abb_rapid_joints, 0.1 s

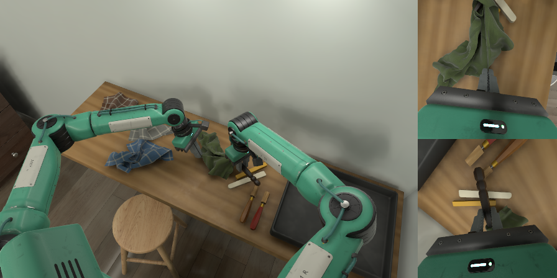R joints 106 16 -114 81 -74 78 -1, 652 -66 68, 0 -8 -100, -88 48 -4, 18. L joints 82 37 -83 91 96 -73 -40, 640 103 47, 1 -40 -92, -100 3 -3, 2. Torso joints 575. Base. Camera 133 -191 927, 53 26 -80, 44 -90 0
T_ROB_R: MoveAbsJ [105.9,16.4,-113.9,81.2,-74.1,78.0,-1.4], vmax, fine, tool0;
T_ROB_R: g_MoveTo 17.6;
T_ROB_L: MoveAbsJ [81.5,36.7,-82.8,91.4,96.4,-72.8,-39.6], vmax, fine, tool0;
T_ROB_L: g_MoveTo 2.0;
Set_torso [575.4];
Set_base [0.0,0.0,0.0];

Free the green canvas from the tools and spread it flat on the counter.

T_ROB_R: MoveAbsJ [105.6,16.7,-113.7,80.2,-72.3,79.0,1.5], vmax, fine, tool0;
T_ROB_R: g_MoveTo 0.0;
T_ROB_L: MoveAbsJ [81.8,36.9,-83.0,91.4,96.3,-73.6,-39.5], vmax, fine, tool0;
T_ROB_L: g_MoveTo 0.7;
